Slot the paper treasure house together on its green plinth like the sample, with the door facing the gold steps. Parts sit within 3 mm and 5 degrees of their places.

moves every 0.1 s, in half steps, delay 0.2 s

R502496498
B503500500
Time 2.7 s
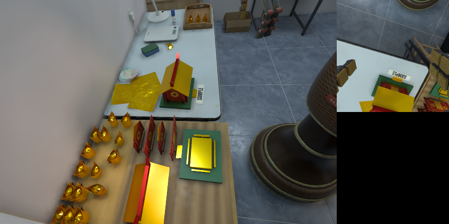C554 R562587398500600500523500403132e631444370

B510500500
B519500500
B528500500
B534500500
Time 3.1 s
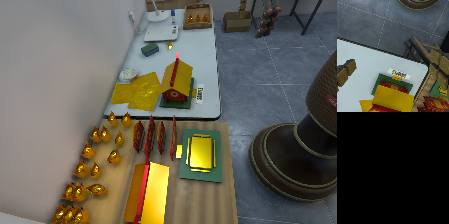C554 R559587398500600500523500403132e627445369

B538500500
B538500500
B534500500
B528500500
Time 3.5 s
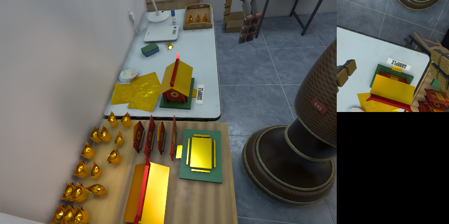C554 R543588394500600500523500403132e613444365

B520500500
B510500500
hold
hold
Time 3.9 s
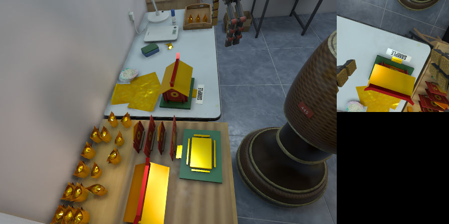C554 R535587392500600500523500403132e605444363

hold
hold
R484498486500498500460
R465496470500496500460
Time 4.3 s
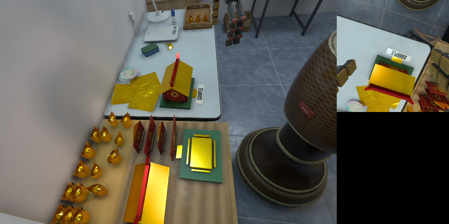C554 R536587392500600500523500403132e604444363

R438496446500486500460
R414496427500474500500
R397498415500462502500
R394498411498456502460
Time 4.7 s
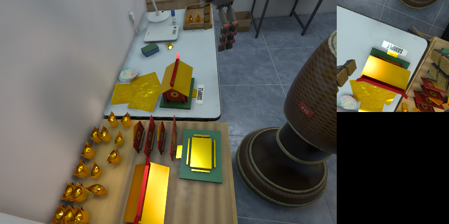C554 R520587380501600501536500407128e597447360

R394498411498452502460
R394498411498450502460
R394504411498450502460
R394508411498452504460
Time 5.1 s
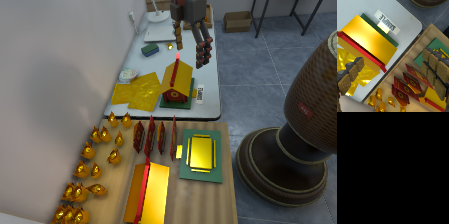C554 R500588365502600501562500421099e582454354

R394512411498452504460
R394516413498450504460
R395524415498450502460
R397534417498452502467
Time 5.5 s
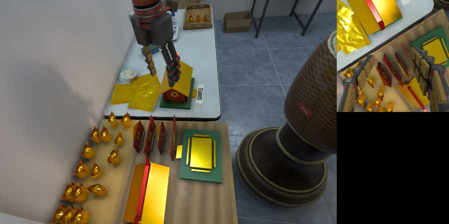C554 R474591344501600500588499452058e567466346

R403550420498454504500
R414562429498458504500
R438570448500468504500
R461570469500480504500
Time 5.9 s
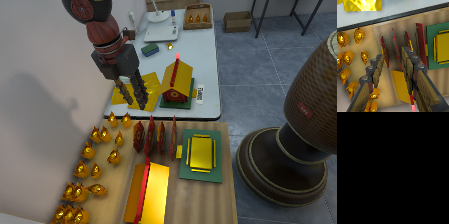C554 R454603329502600500598498481029e550486338

R484554486
R494534497498498504500
R500514502
hold
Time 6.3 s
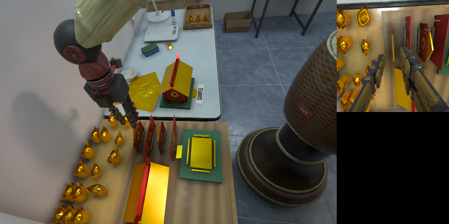C554 R450613325501600500599499487029e545497335

hold
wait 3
R504494502
hold
hold
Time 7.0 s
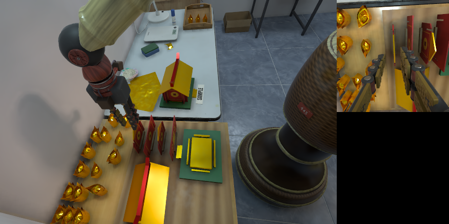C554 R450614326500600500599500487029e545497336

hold
R506520503
R510542503500498500500
R510556503
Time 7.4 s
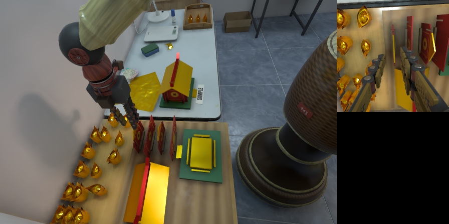C554 R450614326500600500599500487029e545497336

R504548500500500502470
R504536500
R504518500
R502504500
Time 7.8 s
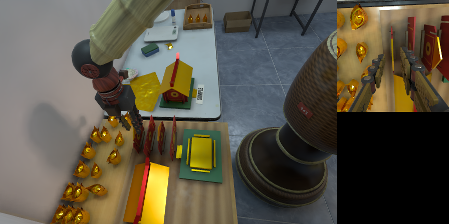C554 R451625326500600500599500488029e543503335

hold
hold
hold
hold
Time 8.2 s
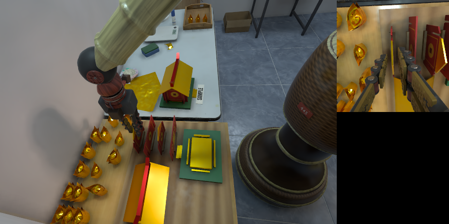C554 R451627326500600500599500488013e543503335

hold
R504480502
R504458502500502500500
R506422499500512500500
